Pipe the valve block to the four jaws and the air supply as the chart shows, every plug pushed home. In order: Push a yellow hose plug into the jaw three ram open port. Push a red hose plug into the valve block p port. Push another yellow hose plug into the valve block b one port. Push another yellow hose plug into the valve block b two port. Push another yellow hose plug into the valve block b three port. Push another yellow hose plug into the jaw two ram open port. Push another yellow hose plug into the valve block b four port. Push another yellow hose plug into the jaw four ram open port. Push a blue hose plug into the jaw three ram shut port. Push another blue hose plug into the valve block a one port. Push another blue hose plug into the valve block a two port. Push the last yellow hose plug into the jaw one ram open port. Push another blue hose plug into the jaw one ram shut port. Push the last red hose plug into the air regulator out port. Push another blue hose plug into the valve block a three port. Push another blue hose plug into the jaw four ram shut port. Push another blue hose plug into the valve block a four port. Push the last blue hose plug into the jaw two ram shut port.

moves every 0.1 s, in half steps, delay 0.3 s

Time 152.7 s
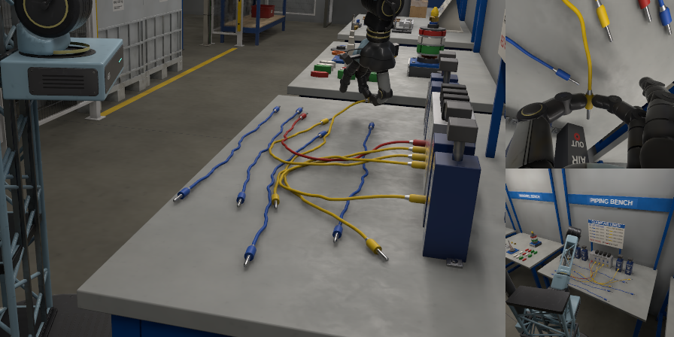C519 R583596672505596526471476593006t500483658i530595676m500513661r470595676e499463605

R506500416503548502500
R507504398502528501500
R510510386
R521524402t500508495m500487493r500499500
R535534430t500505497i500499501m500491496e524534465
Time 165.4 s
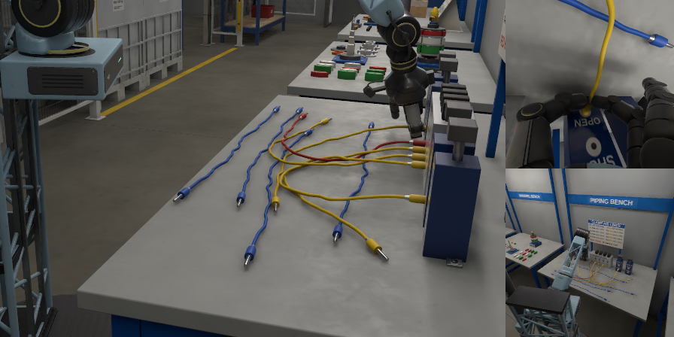C519 R603605633529592525500473596004t500484657i530597676m500512659r470595677e501466587

R501500498500500500500t500506496i500512493m500490493r500514492
R501500498t500495500i500522486m500505499r500517491
R498498499t500492502i500523484m500510501r500521486
R490484494499500502500t500491502m500511501r500517488
R476470486i500509493r500512490
R456460473499506502500t500497500m500503501
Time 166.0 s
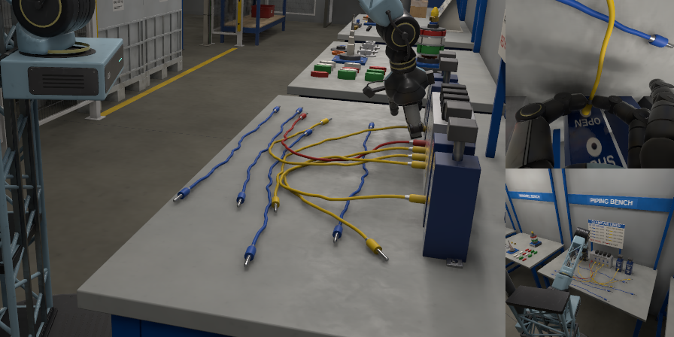C519 R603605633529592525500473596012t500481657i530616664m500516659r470612667e500465587

R437460457499512502500t500500499
R422462440496520502500t500501500m500499500r500503497
R413470426494528503500r500503497
R414482412495532504500r500503497
R418490405494532506500
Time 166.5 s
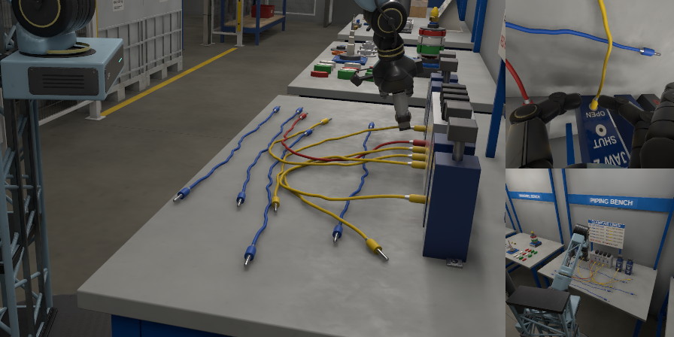C519 R589596624530593521509475596024t500475657i530625657m500523660r470619662e489451585

R422496398494532506500r500506494
R424500399494532506500e458464513
R425502398494532506500e464470512
R427502397495532509500e468474507
R427500397495532509500
